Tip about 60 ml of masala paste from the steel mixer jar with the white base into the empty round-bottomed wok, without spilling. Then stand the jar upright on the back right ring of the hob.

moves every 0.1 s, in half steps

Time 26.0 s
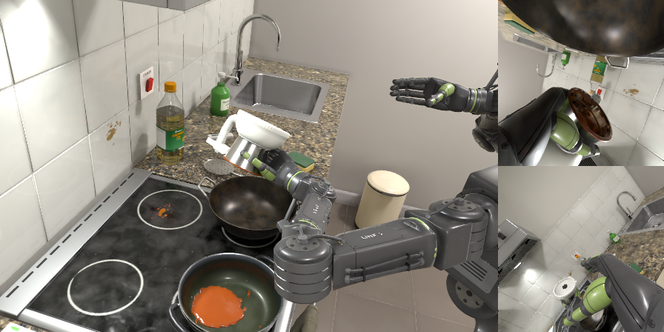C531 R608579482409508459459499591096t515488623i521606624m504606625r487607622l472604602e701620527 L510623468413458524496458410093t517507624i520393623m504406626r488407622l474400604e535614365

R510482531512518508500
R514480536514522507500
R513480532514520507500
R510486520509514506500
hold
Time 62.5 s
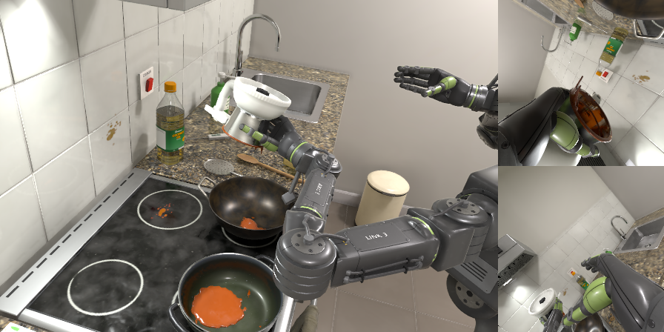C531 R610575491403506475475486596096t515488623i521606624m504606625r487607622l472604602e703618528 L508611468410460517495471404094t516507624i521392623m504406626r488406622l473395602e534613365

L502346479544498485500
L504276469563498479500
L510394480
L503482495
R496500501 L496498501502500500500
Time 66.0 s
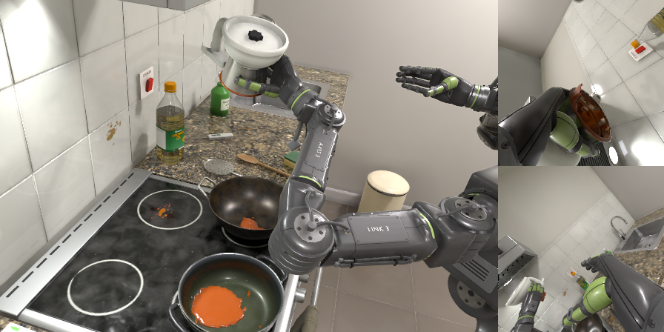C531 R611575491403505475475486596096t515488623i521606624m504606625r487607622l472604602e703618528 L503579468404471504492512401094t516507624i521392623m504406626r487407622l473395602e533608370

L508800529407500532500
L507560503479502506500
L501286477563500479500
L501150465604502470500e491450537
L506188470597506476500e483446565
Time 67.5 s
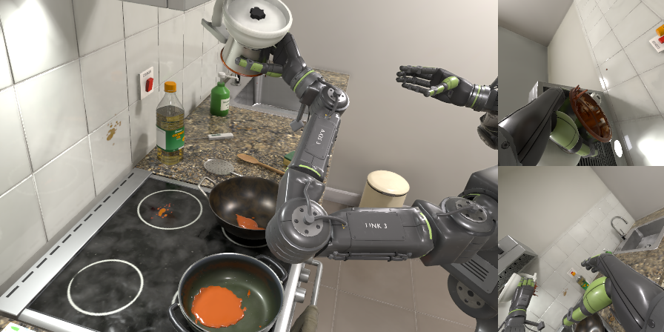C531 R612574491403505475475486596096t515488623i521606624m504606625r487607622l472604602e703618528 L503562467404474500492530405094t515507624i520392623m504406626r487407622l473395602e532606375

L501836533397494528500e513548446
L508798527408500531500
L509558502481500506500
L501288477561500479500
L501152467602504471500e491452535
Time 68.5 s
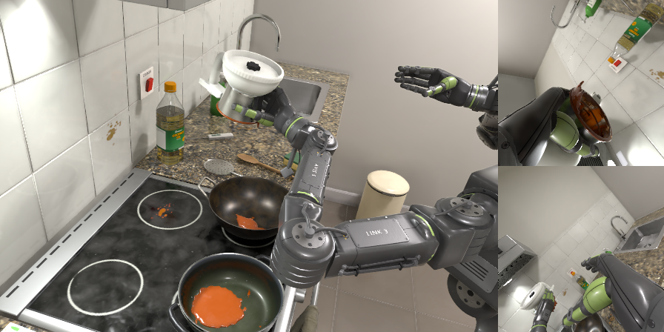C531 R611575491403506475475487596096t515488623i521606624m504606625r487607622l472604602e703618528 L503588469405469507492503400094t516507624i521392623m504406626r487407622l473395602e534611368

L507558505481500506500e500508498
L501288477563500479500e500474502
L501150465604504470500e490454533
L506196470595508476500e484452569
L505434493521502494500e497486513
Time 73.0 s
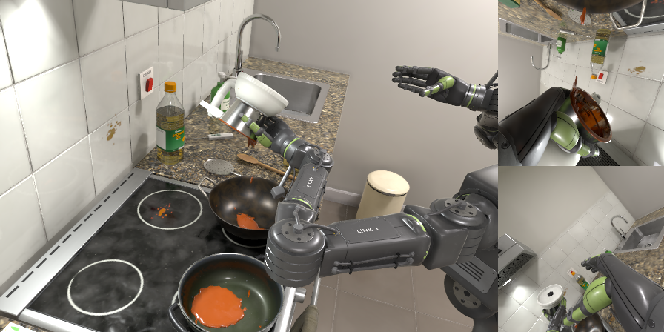C531 R610575491403506475475487596096t515488623i521606624m504606625r487607622l472604602e703618528 L505593473414451514503467406094t515507624i521392623m504406626r488406622l473395602e532611372

L493190455595510456500e491438547
L492432479544510475500e500490500
L493700514483508495500e511544443
L498844537432504518500e515560446
L511804532422504529500
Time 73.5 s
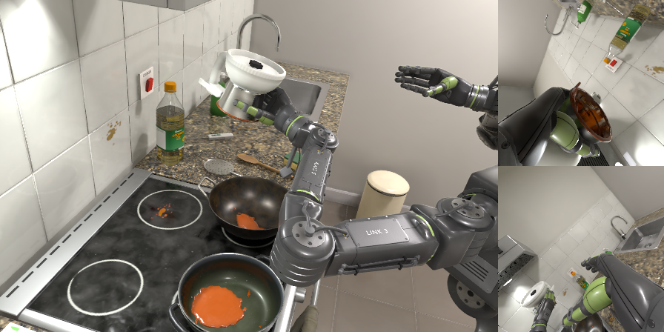C531 R611575491403506475475487596096t515488623i521606624m504606625r487607622l472604602e703618528 L503587470407464508494493400094t516507624i521392623m504406626r487407622l473395602e533611369

L511560504483502506500
L501284473561498479500
L496148460603502466500e492448532
L501196467595510468500e486446560
L502434489528506488500e498488509
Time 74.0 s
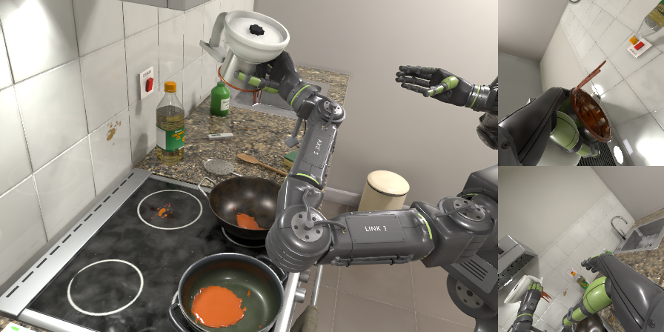C531 R611574490403505475475486596096t515488623i521606624m504606625r487607622l472604602e703618528 L503560467404472500492526404094t516507624i521392623m504406626r487407622l473395602e532605375

L499700516451498508500e510536449
L501840533407496525500e514552450
L508804529410500531500
L509558502483500508500
L501290477561500479500
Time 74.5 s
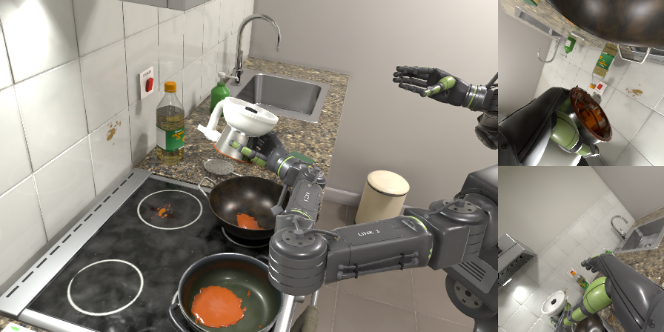C531 R609575491403506475475487596096t515488623i521606624m504606625r487607622l472604602e703618528 L503613472408464515493478403094t516507624i522392623m505406626r488406622l473395602e533613368

L501148465604504470500
L506190470595508476500e484452569
L505438493519502494500e496488511
L502698518437496513500e513528446
L501836533397494528500e513546446
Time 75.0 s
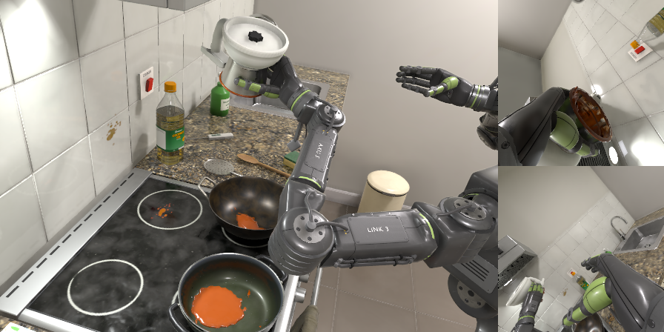C531 R611575491403505475475487596096t515488623i521606624m504606625r487607622l472604602e703618528 L503579469404471504492512401094t516507624i521392623m504406626r487407622l473395602e533609370

L508798527408500531500
L507558503481502506500
L501290477561500479500
L501146465604502470500
L506192470595506476500e483450567
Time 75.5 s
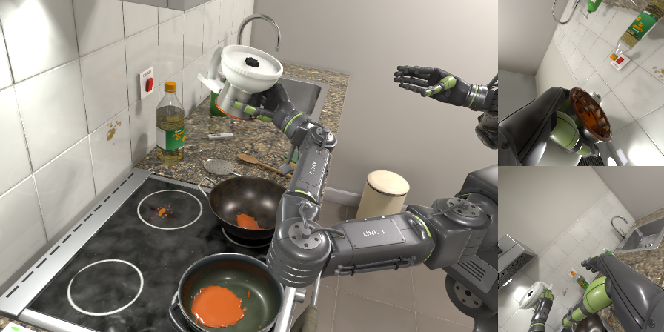C531 R611574491403506475475486596096t515488623i521606624m504606625r487607622l472604602e703618528 L502576468404471503492516402094t516507624i521392623m504406626r488407622l473395602e532609371

L503434493521502494500e496484511
L502696518437496513500
L501840533396496528500
L510804527408500531500
L509558502481500506500
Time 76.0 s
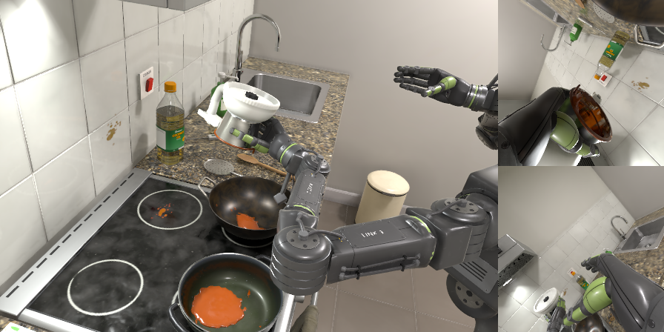C531 R610575491403506475475487596096t515488623i521606624m504606625r487607622l472604602e703618528 L503614472408464516493476403094t516507624i521392623m504406626r488407622l473395602e533614368

L501308477555500480500
Re500498500 L504288473559500479500e500466500
L509416484525500491500
L500488498
hold
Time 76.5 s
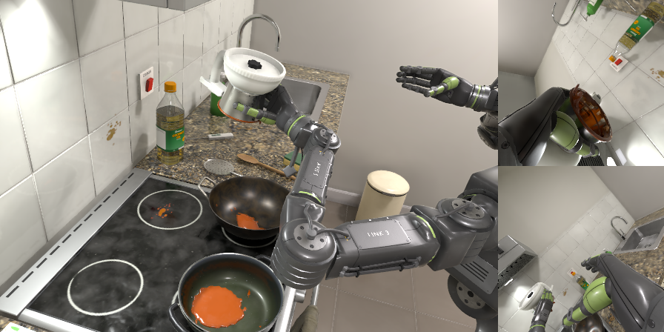C531 R612574490403505475475486596096t515488623i521606624m504606625r487607622l472604602e703618528 L504587468405470506493504400094t516507624i521392623m504406626r487407622l473395602e533610368

L498498502
hold
hold
hold
hold
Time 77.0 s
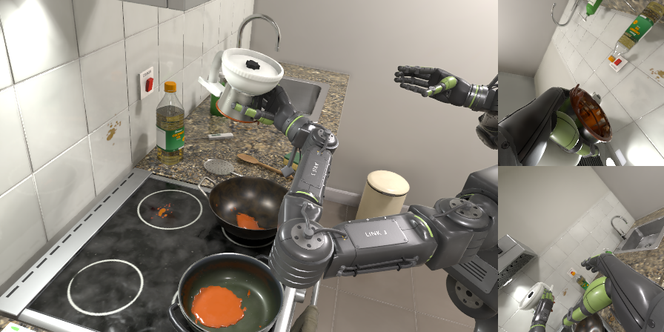C531 R611575491403506475475486596096t515488623i521606624m504606625r487607622l472604602e703618528 L503587468405470506493504400094t516507624i521392623m504406626r487407622l473395602e533610368

hold
hold
hold
hold
hold
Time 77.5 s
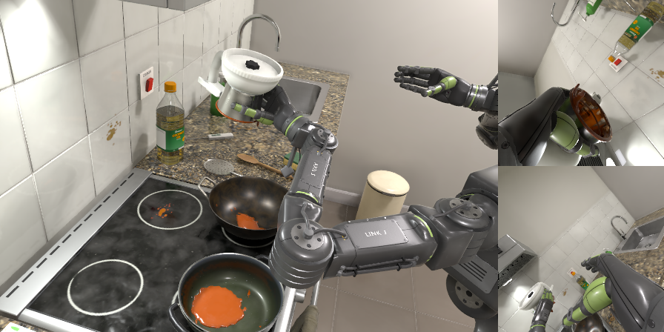C531 R610575491403506475475487596096t515488623i521606624m504606625r487607622l472604602e703618528 L503587468405470506493504400094t516507624i521392623m504406626r487407622l473395602e533610368

hold
hold
hold
hold
hold
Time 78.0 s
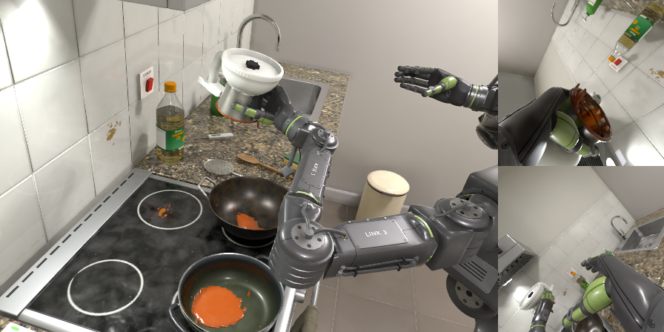C531 R610575491403506475475486596096t515488623i521606624m504606625r487607622l472604602e703618528 L503587468405470506493504400094t516507624i521392623m504406626r487407622l473395602e533610368

hold
L509348486537504492500
L517250476561506487500
L524422487509502504500
L519694514435494524500
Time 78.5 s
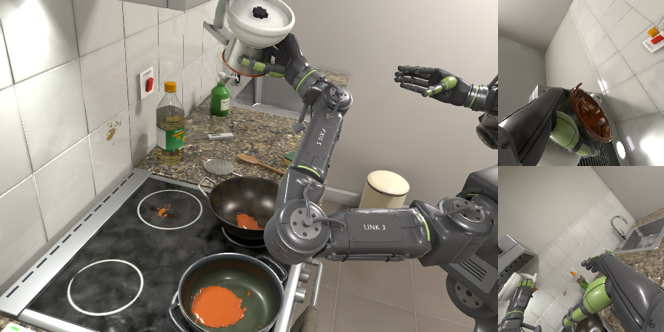C531 R611574491403505475475486596096t515488623i521606624m504606625r487607622l472604602e703618528 L505561466404471502491523403094t516507624i520392623m504406626r487407622l473395602e532606374

L511836532399492535500e514548448
L510800531409498533500e502534491
L505560505481502506500
L497290476561502479500
L498150462604504468500
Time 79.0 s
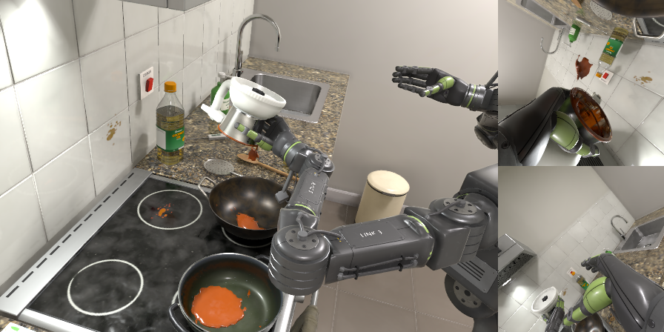C531 R609575491403506475474487596096t515488623i521606624m504606625r487607622l472604602e703618528 L505595470408462511493487401094t516507624i521392623m505406626r488406622l473395602e534611367

L503188465598508469500e483450567
L503432487530502486500e495488513
L501700516453496508500e512532449
L501840533407496524500e516550448
L508798529410500529500e505540485
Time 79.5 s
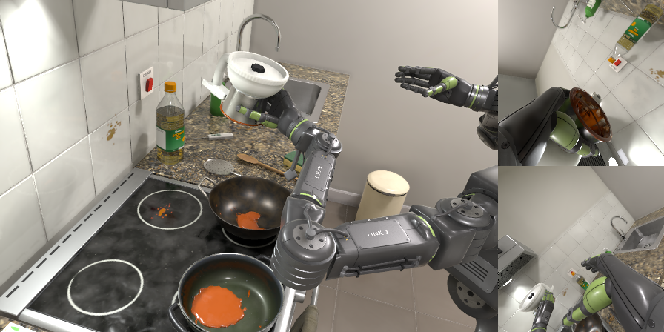C531 R610575491403506475475487596096t515488623i521606624m504606625r487607622l472604602e703618528 L505598469407466509493492401094t516507624i521392623m504406626r487407622l473395602e534611367

L509560502481500506500e501510496
L501290477563500481500e498474502
L501152465605502474500e491450535
L508194470596506480500
L506428491522502496500
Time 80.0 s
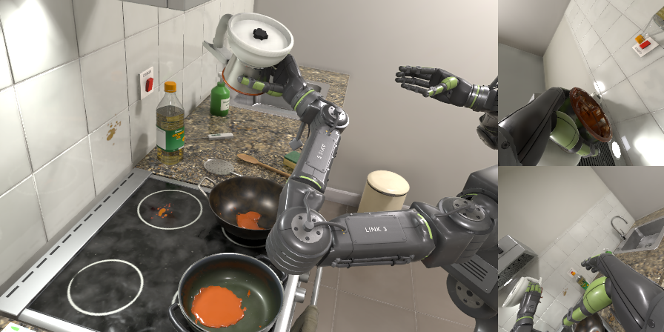C531 R611574490403505475475486596096t515488623i521606624m504606625r487607622l472604602e703618528 L505561465404472498493533406094t516507624i521392623m504406626r487407622l473395602e532606375

L500698518437498509500
L499836533395496524500
L508798527406500528500
L509556502481500506500
Re500498500 L501292477563500481500e498468502
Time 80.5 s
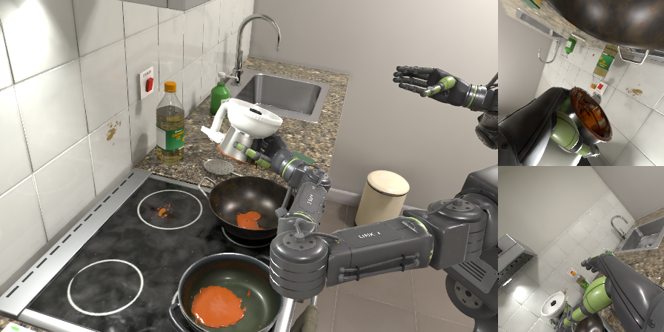C531 R609575491403506475475487596096t515488623i521606624m504606625r487607622l472604602e703618528 L506613471408464515493477403094t516507624i522392623m505406626r488406622l473395602e534614367

L501146465607502474500e489444535
L506184468600506479500
L505434493522502496500
L500698518437498511500
L499838533395496524500
